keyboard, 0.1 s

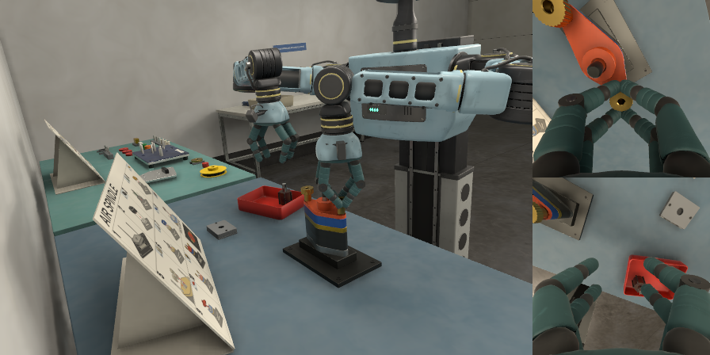R -4 235 924, 0 100 0, -85 0 52, 50, tips 18 -33 131, 19 33 131, -19 33 131, -19 -33 131. L 118 280 707, 0 100 0, 100 0 -3, 0, tips 19 5 130, 19 -7 130, -19 -6 130, -19 6 130. Base. Camera 1297, -3 30 95, 99 11 0

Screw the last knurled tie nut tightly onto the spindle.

L> q9 z6 thumb 0 6 1 index 0 -7 2 middle 0 -8 3 ring 0 8 2
